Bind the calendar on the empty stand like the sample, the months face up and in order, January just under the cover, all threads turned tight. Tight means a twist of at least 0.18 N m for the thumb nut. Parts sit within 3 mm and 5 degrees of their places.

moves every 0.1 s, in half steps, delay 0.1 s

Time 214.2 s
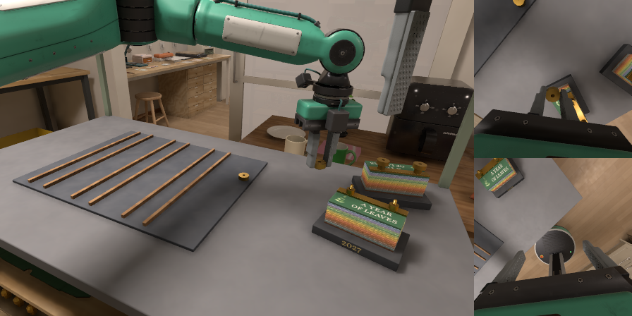C526 R539517295500600500551500414110e561474206 L545566381499600500596501529026e453498393

L543498483499426498500
L529502487502444499500
L518504491502462499500
L510510494500480500500
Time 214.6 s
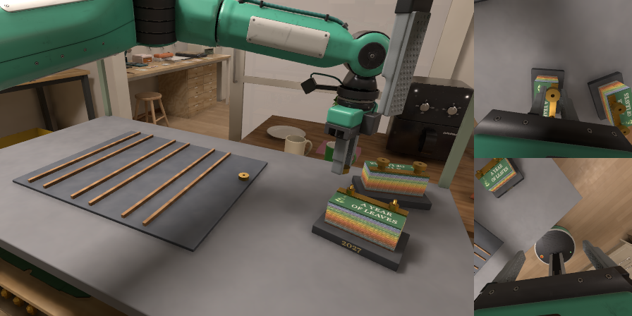C526 R539517295500600500551500414110e561474206 L554566378500600499571500571026e462498388

L507516496
L502514496
L499506498
hold
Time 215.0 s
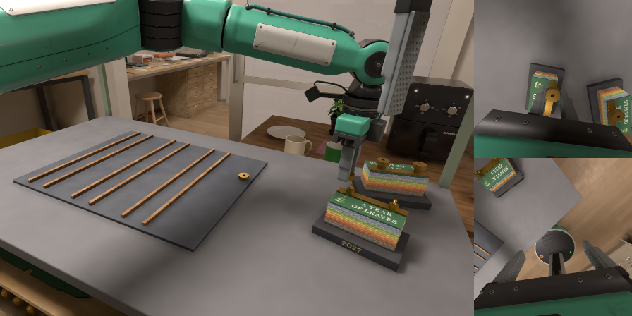C526 R539517295500600500551500414110e561474206 L556570377500600500561500579026e464499387

hold
hold
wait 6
L501498497
L504498495
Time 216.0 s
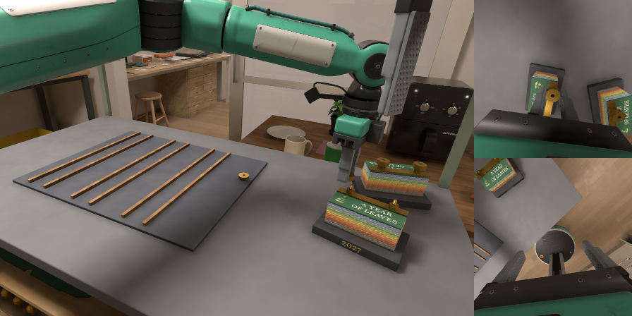C526 R539517295500600500551500414110e561474206 L556570377500600500561500579026e464500387

L505498492
L505498492
L506500491e514500489
L506500491
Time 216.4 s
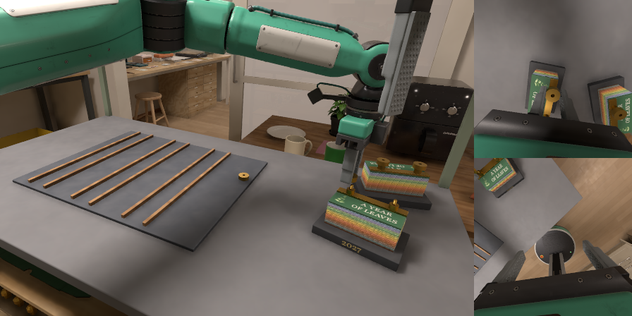C526 R539517295500600500551500414110e561474206 L558570376500600500561500579026e465500386

L505502492
L501504494
L499506498
L497506499
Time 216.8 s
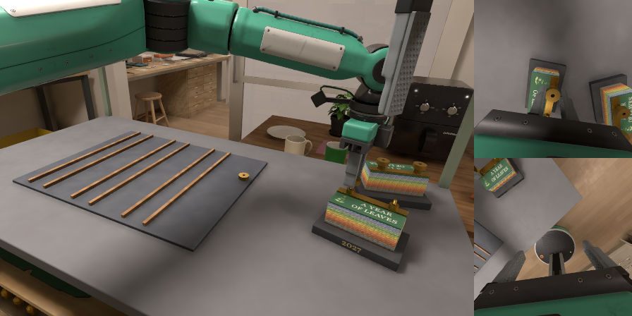C526 R539517295500600500551500414110e561474206 L559571375500600500561500579026e467500385

L497508499
L499508498
L499506498
L499504498
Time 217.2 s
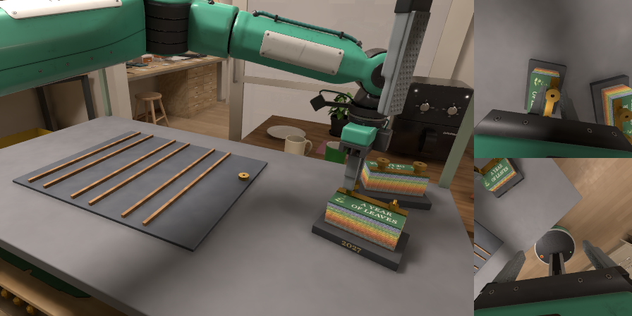C526 R539517295500600500551500414110e561474206 L559573375500600500561500579026e467501385

L499498498
hold
hold
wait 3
L499498498500508500500
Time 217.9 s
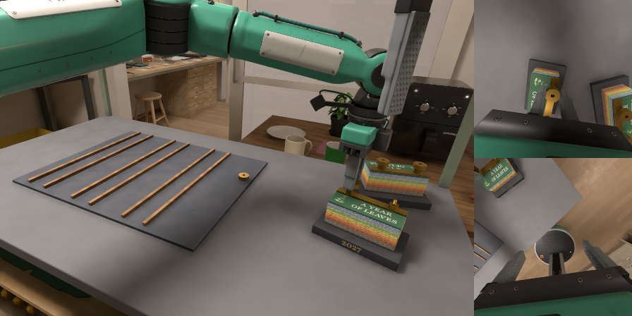C526 R539517295500600500551500414110e561474206 L559573375500600500561500579026e467501385

L499498498500546500500
L499498498500590500500
L499498498500610500500e508514497
L499498498499612498500
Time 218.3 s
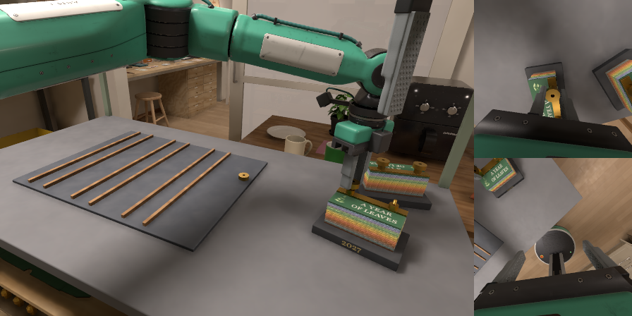C526 R539517295500600500551500414110e561474206 L559573375500600500590500544026e467503385

L499498498499612498500e506512499
L498498497500612500500
L498498497500614500500
L498498497500614500500e505510497
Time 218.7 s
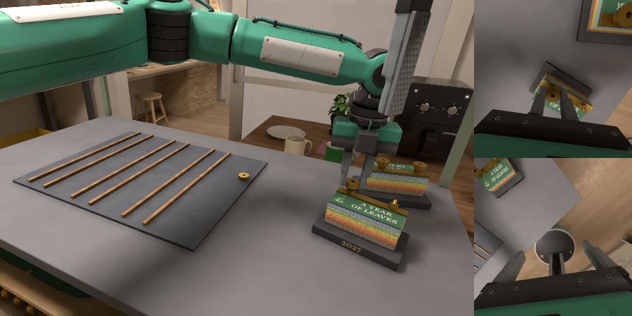C526 R539517295500600500551500414110e561474206 L560573375500600500592500461026e467504386

L496498498500612500500
L496498498500612500500
L496498498500614500500e503510498
L495498496500612500500
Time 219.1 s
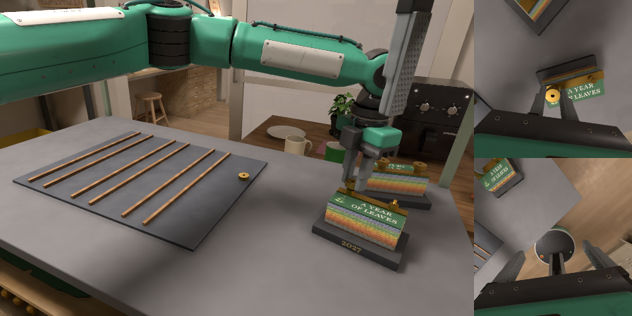C526 R539517295500600500551500414110e561474205 L560573375500600500530500405026e467507386

L494498499500612500500
L494498499498614501500e503512498
L494498499500612500500
L493498500500612500500e503504498
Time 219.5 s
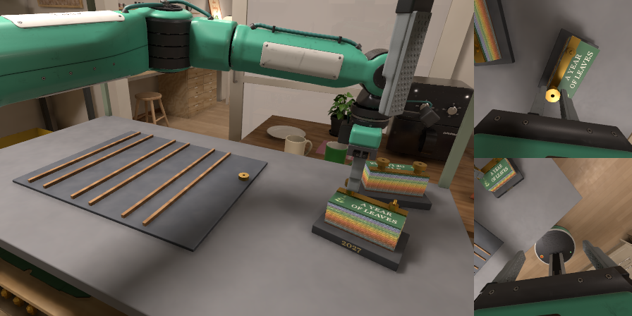C526 R539517295500600500551500414110e561474205 L560573374500600500457500410026e467508386

L494498501500612500500
L494498501500612500500
L494498501500612500500e503506498
L495498503500614500500
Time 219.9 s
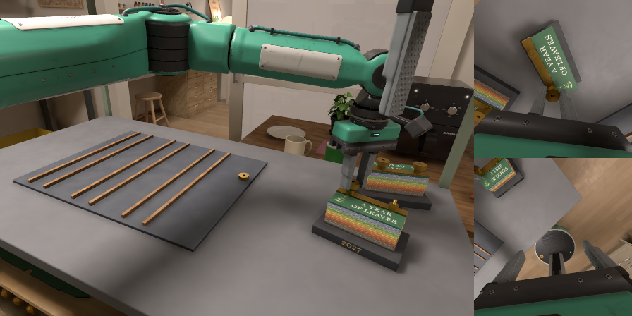C526 R539517295500600500551500414110e561474206 L560573374500600499401500484026e467510387

L495498503502614499500
L495498503502612499500e502508499
L495498503500612500500
L498498504500612500500e507508496
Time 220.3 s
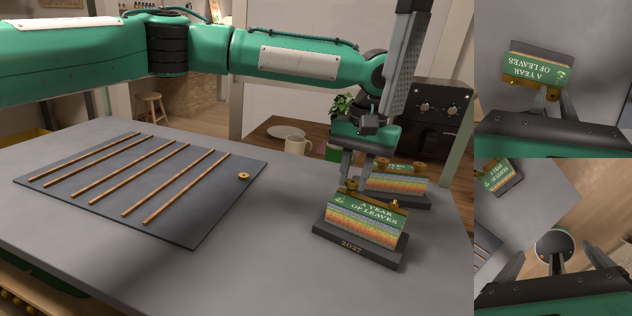C526 R539517295500600500551500414110e561474206 L559573374500600500424500565026e466511387

L498498504502612499500
L498498504502604499500e505504497
L498498501500566500500
L498498501
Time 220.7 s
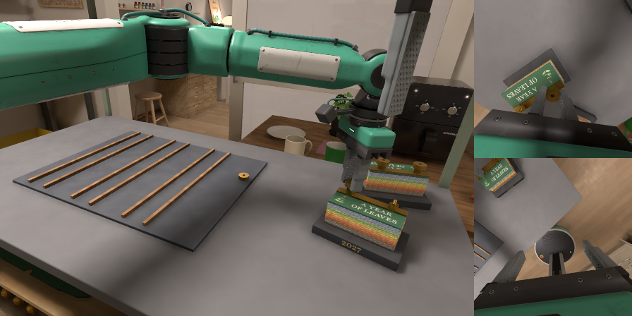C526 R539517295500600500551500414110e561474206 L559573374500600500486500599026e466512387

hold
hold
L498498501500500500511
hold
hold
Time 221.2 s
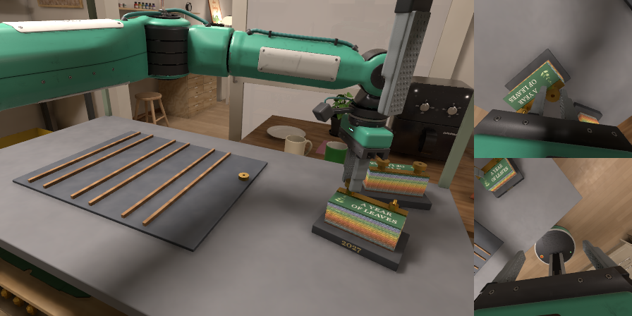C526 R539517295500600500551500414110e561474206 L559573374500600500496500600033e466512387

hold
L498498497500474500500
L499498498500428500500e502498496
L499498498502398499500
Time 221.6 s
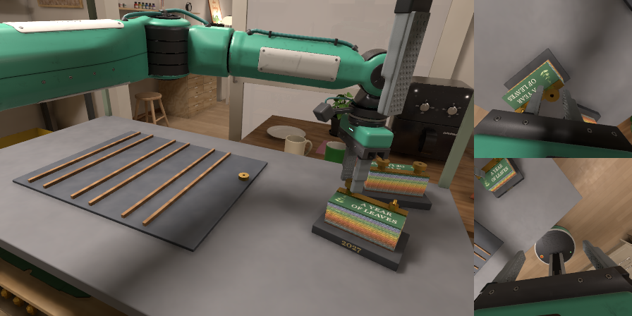C526 R539517295500600500551500414110e561474206 L559573375500600500488500599036e466512387

L499498498502388499500e509494495
L497500499500388500500
L499496498500388500500
L499498498500388500500e504496495
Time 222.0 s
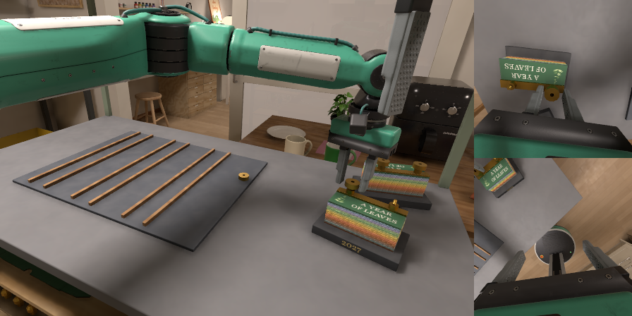C526 R539517295500600500551500414110e561473206 L559573375500600500420500560036e466510387

L498498497500388500500
L497496499500388500500
L497498499500388500500e509498495
L499498498500388500500
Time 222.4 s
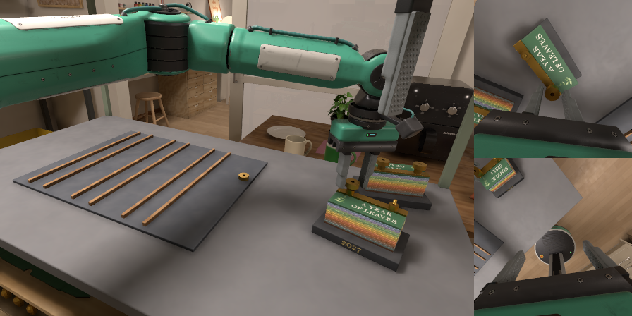C526 R539517295500600500551500414110e561474206 L559573375500600500402500479036e466510387

L499496498500388500500e510496494
L498498497501388502500
L499498498500388500500e506494494
L499500498500386500500
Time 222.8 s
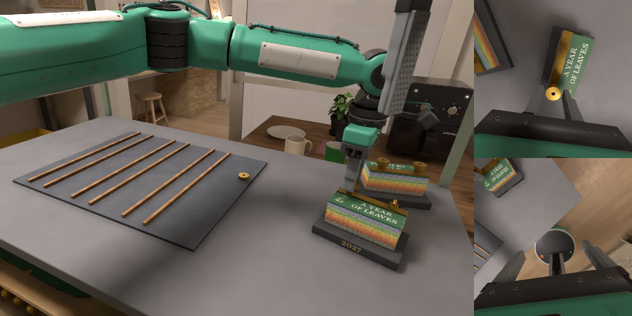C526 R539517295500600500551500414110e561473206 L559573375500600500452500412036e467508387

L497496499500388500500
L496498498500388500500e509496495
L497498499500388500500
L499498498500388500500e507494493
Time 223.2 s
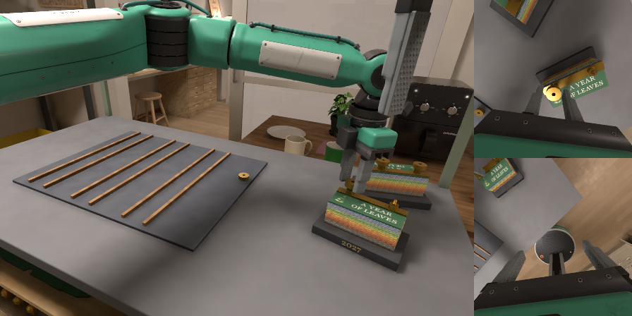C526 R539517295500600500551500414110e561474206 L559573375500600500535500406036e467507386

L499498498500388500500
L499498498500388500500
L499496498500388500500e506494494
L497498499500412500479
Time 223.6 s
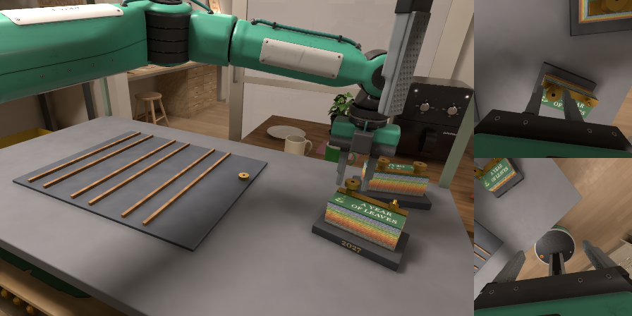C526 R539517295500600500551500414110e561474206 L559573374500600500594500465036e467505386

L497496499500458500500
L497500499500490500500
hold
L497498499500526500500
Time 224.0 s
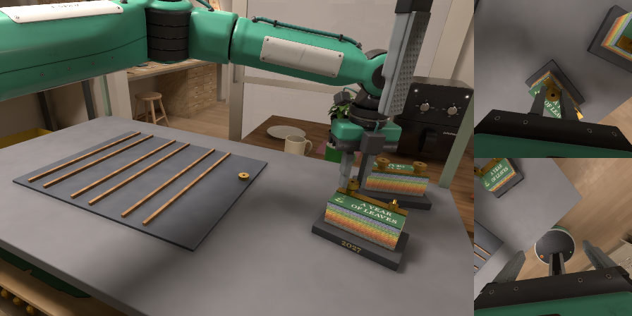C526 R539517295500600500551500414110e561474206 L559573375500600500600500505026e467504386

L497498499500572500500e505506497
L497498499500604500500
L497498499500612500500
L497498499500612500500e503510498
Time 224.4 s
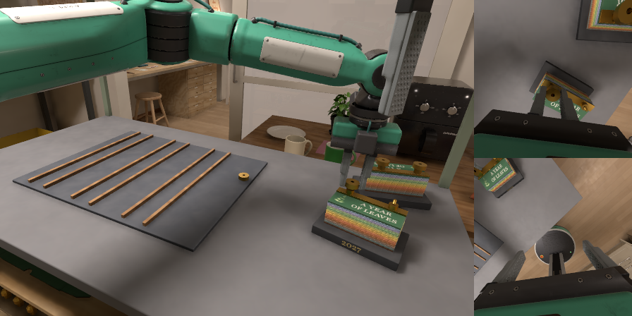C526 R539517295500600500551500414110e561474206 L559573375500600500591500459025e467505386

L497498499499612498500
L497498499499614498500e502508499
L497498499500614500500
L497498499500612500500
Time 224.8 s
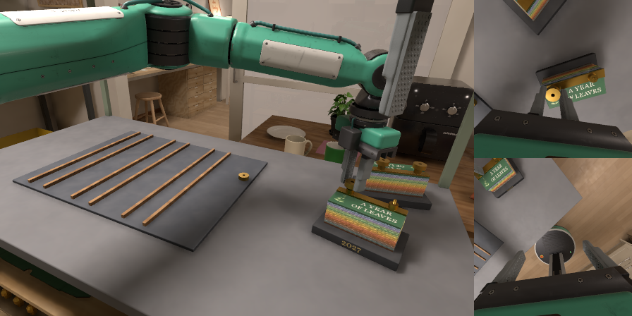C526 R539517295500600500551500414110e561474206 L560573374500600500528500404026e467506386

L497498499500612500500e505510497
L496498500500614500500
L496498500500614500500e503508498
L496498500500612500500
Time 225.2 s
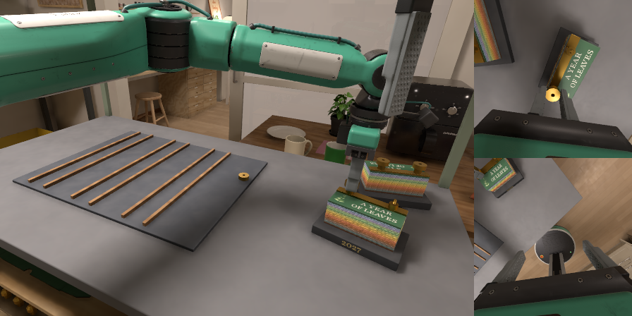C526 R539517295500600500551500414110e561474206 L560573374500600500446500416025e467508387

L496498500500612500500e503508498
L497498502500612500500
L498498501500614500500e507508496
L498498501500614500500
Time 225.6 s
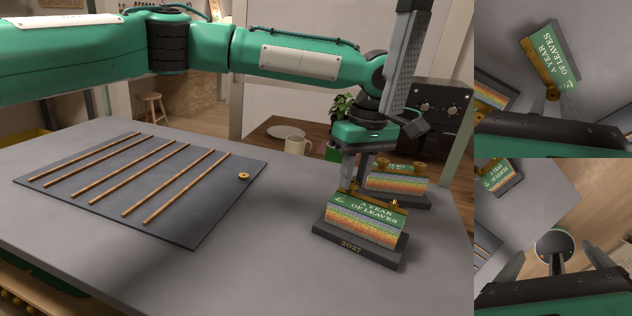C526 R539517295500600500551500414110e561474206 L559573374500600500401500486025e466510387

L498498501500614500500e507508496
L498498501500612500500
L498498501500612500500e507504496
L498498501500614500500
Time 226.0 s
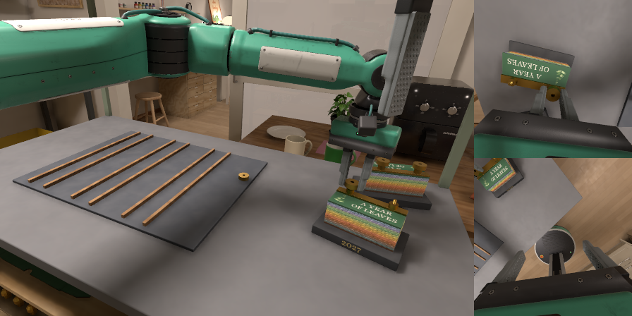C526 R539517295500600500551500414110e561474206 L559573374500600500425500566025e466511387

L498498501500612500500
L498498501500586500500e507506496
L498498501500542500500
hold
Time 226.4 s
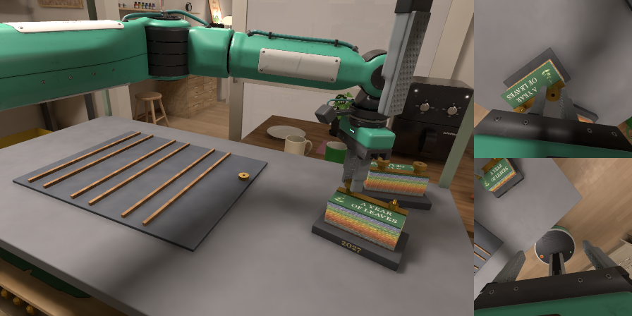C526 R539517295500600500551500414110e561474206 L559574374500600500494500600025e466512387

hold
L500498500500500500511
hold
hold
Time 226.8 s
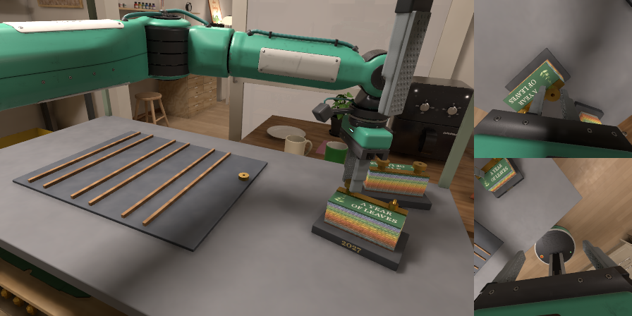C526 R539517295500600500551500414110e561474206 L559574374500600500499500600029e466512387

hold
L498498497500490500500
L496498498500452500500
L497498499500410500500e507498496
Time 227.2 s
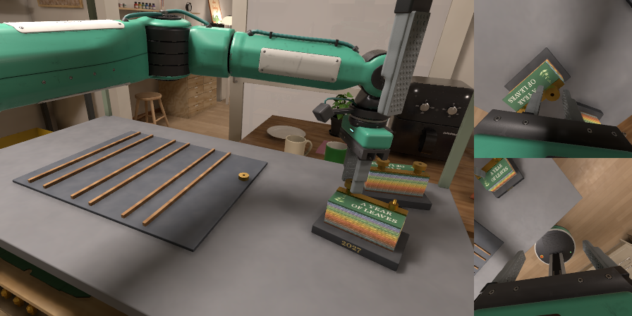C526 R539517295500600500551500414110e561474206 L559574375500600500496500600036e467512387

L499498498500392500500
L499498498500388500500e504494495
L496500498500388500500
L499496498500388500500
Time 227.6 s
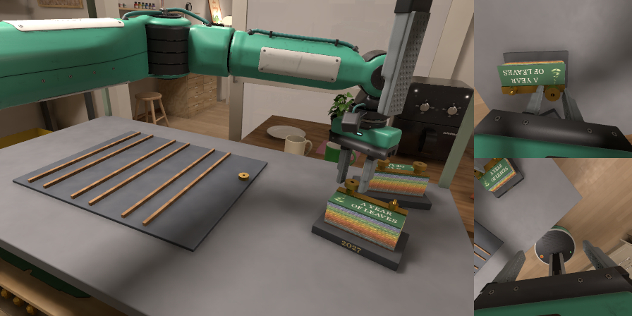C526 R539517295500600500551500414110e561474206 L559574375500600500428500570036e466511387

L499496498501388502500e507496493
L497498499501388502500
L499498498502388499500
L499498498500388500500e504494495
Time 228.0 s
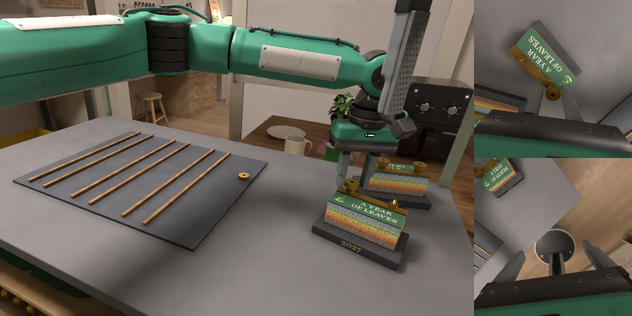C526 R539517295500600500551500414110e561474206 L559574375500600500400500492036e467510387

L497498499500388500500
L499496498500386500500
L496500498500388500500e507500496
L496498498500388500500
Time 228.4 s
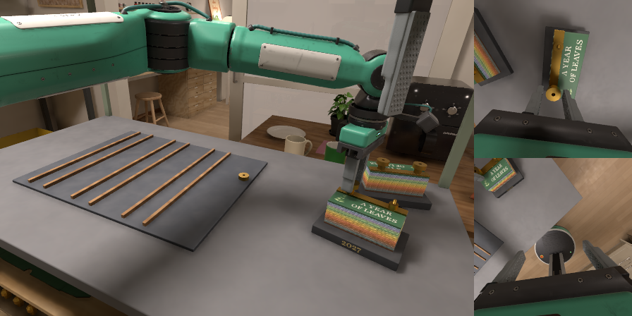C526 R539517295500600500551500414110e561474206 L559574375500600500441500419036e466509387

L497498499500388500500e510494494
L499498498500388500500
L499496498500388500500
L499498498500388500500e507494493
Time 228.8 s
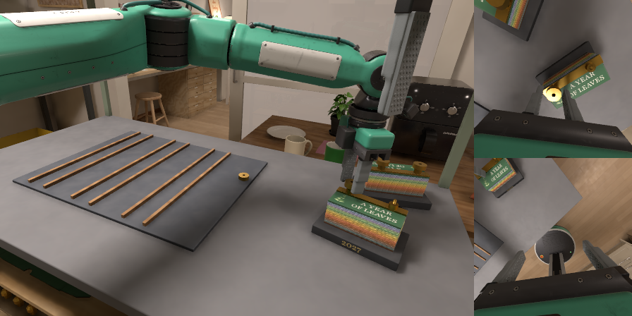C526 R539517295500600500551500414110e561474206 L559574375500600500522500403036e467507386

L499498498500388500500
L499496498500388500500e506494494
L496498498500388500500
L497498499500394500479e506492494
